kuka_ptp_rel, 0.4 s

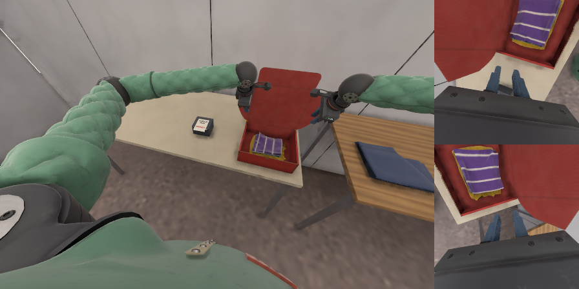R joints 110 55 -117 118 75 -58 -24, 765 -244 295, 40 12 -91, 91 0 41, 26. L joints 79 39 -79 116 62 -84 -16, 765 59 295, 41 -12 -91, -91 0 -41, 25. Torso joints 761. Base. Head 17 49. Camera 140 21 717, 62 20 -76, 29 -96 0

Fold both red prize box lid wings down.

R: PTP_REL {A1 0.61, A2 -0.14, A3 1.31, A4 -4.55, A5 9.95, A6 -2.13, A7 -8.00}
R: GRIP(35.2)
L: PTP_REL {A1 -0.68, A2 2.27, A3 3.14, A4 -2.84, A5 7.87, A6 2.50, A7 -4.67}
L: GRIP(34.5)
